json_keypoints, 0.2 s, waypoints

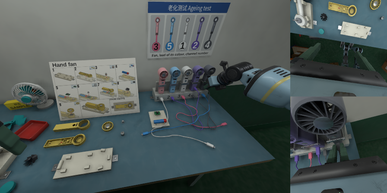R 738 -443 94, 63 2 -78, 4 -100 1, 11. L 356 300 235, 0 0 -100, 0 -100 0, 110. Base. Camera 222 -9 454, 78 -8 -61, -10 -99 0
{"right": {"points": [662.3, -446.0, 186.8, 737.4, -427.6, 93.7, 738.8, -458.8, 93.9]}, "left": {"points": [356.4, 300.5, 355.5, 356.6, 235.4, 235.5, 356.3, 365.4, 235.4]}, "base": [0.0, 0.0, 0.000]}

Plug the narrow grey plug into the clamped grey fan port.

{"right": {"points": [662.2, -446.1, 186.8, 736.9, -419.3, 93.7, 739.1, -467.2, 94.0]}, "left": {"points": [356.4, 300.4, 355.5, 356.6, 235.3, 235.5, 356.4, 365.3, 235.4]}}
